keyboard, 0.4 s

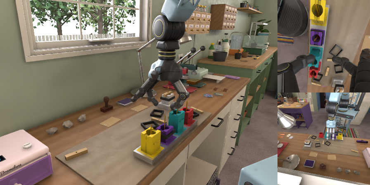R 99 281 691, 0 100 1, -83 -1 56, 51, tips 0 -39 163, 30 120 161, 0 35 166, -30 122 159. Camera 415, 0 32 95, 100 -1 0

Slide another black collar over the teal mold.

> f27 w90 q6 x12 thumb 0 6 -2 index 0 -13 11 middle 0 -9 -3 ring 0 -11 9
